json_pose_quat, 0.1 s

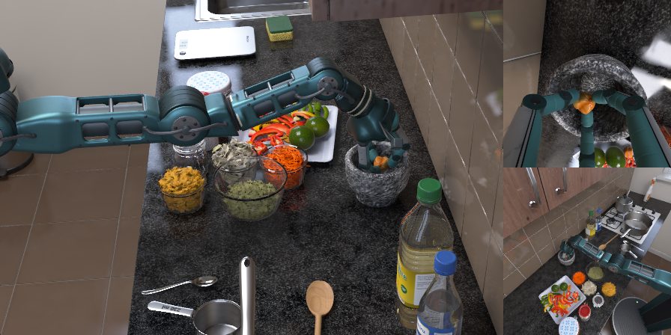R 652 -431 988, 24 -3 -97, -58 80 -17, 24, tips 0 -22 152, 15 9 151, -19 11 152. Camera -477 -1214 1951, 57 58 -58, 68 -73 -6
{"arm": {"position": [0.652, -0.431, 0.988], "rotation": [0.111, -0.311, 0.942, -0.052], "gripper": 0.024, "thumb": [0.000, -0.022, 0.152], "index": [0.015, 0.009, 0.151], "middle": [-0.019, 0.011, 0.152]}}

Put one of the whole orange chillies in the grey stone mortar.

{"arm": {"position": [0.653, -0.431, 0.988], "rotation": [0.110, -0.311, 0.942, -0.053], "gripper": 0.022, "index": [0.015, 0.008, 0.151]}}
